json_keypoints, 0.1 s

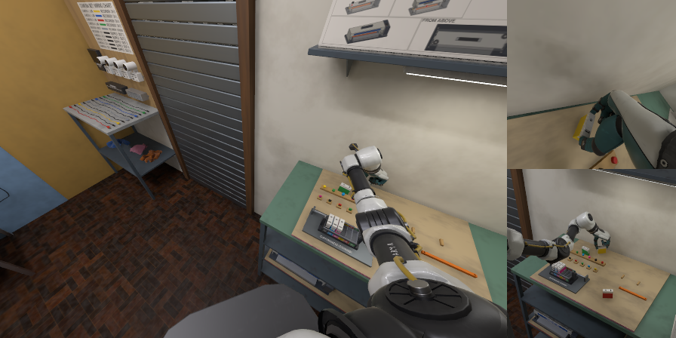R 419 -708 58, 0 0 -100, -8 -100 0, 28, tips 15 15 125, 15 74 126, 6 43 73, -10 40 65, -21 39 59. Base. Camera 76 -32 665, 69 -22 -69, -31 -95 0
{"arm": {"points": [419.5, -707.7, 177.9, 421.2, -683.3, 58.0, 417.5, -731.7, 57.9], "thumb": [15.1, 15.5, 124.5], "index": [15.0, 74.5, 125.6], "middle": [6.2, 43.5, 73.3], "ring": [-9.7, 40.2, 65.1], "little": [-21.4, 38.9, 58.7]}, "base": [0.0, 0.0, 0.000]}

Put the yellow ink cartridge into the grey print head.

{"arm": {"points": [420.7, -703.9, 213.5, 421.5, -687.3, 93.6, 419.5, -719.9, 93.5], "thumb": [16.1, 35.5, 120.5], "index": [17.0, 55.5, 120.6], "middle": [6.2, 43.5, 70.3], "ring": [-9.7, 40.2, 62.2], "little": [-20.4, 39.9, 55.7]}, "base": [0.0, 0.0, 0.001]}
